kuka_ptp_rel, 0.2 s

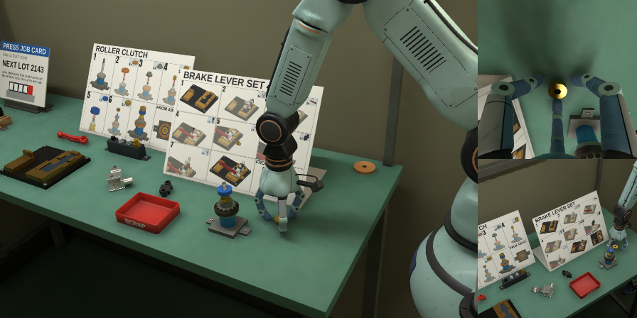R joints -8 32 122 -2 20 -60, 399 59 15, 0 0 -100, 33 94 0, 49, tips 0 -33 147, 28 16 146, -28 16 147. Torso joints 306. Base. Camera -124 800 714, 56 -65 -50, -78 -62 -7

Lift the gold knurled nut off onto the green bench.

PTP_REL {A1 0.00, A2 -0.34, A3 0.03, A4 0.04, A5 0.31, A6 -0.05}
GRIP(50.8)
